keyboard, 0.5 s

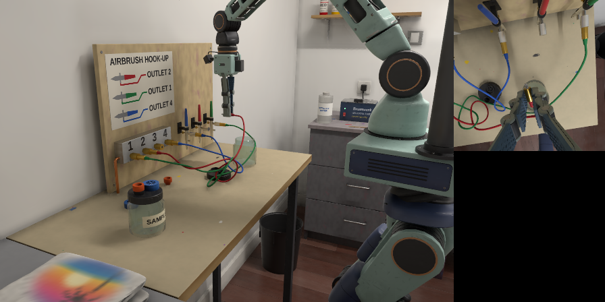R 4 223 1225, 1 100 0, 36 0 93, 11. Base. Camera 407, 0 29 96, 100 0 0

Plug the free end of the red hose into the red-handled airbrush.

> a29 f59 w54 e5 x11
